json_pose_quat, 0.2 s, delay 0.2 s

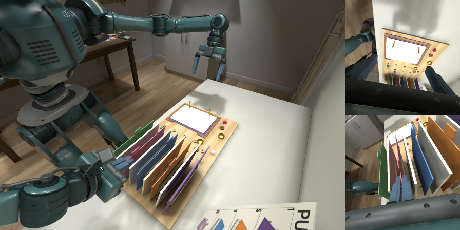R 439 -175 133, 9 83 -55, 94 -26 -24, 1. L 544 317 192, -11 -36 -92, 96 -28 -1, 110. Base. Camera 664 -380 522, -30 72 -63, 93 37 -2
{"right": {"position": [0.439, -0.175, 0.133], "rotation": [0.363, -0.734, -0.488, -0.302], "gripper": 0.001}, "left": {"position": [0.544, 0.317, 0.192], "rotation": [0.115, 0.783, 0.591, -0.157], "gripper": 0.110}, "base": [0.000, 0.000, 0.000]}

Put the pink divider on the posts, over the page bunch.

{"right": {"position": [0.441, -0.174, 0.143], "rotation": [0.362, -0.734, -0.488, -0.303], "gripper": 0.000}}
